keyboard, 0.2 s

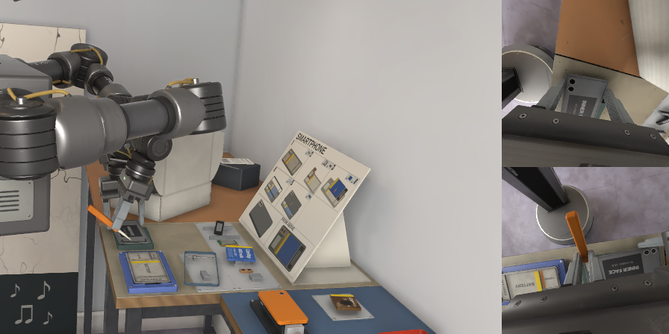R -269 505 1420, -33 94 -12, -35 0 94, 13. L -272 547 1554, 10 99 3, 93 -11 35, 72. Camera 1366, 2 23 97, 100 -9 0

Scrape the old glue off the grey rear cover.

R> a15 f3 s5 x13 L> x4
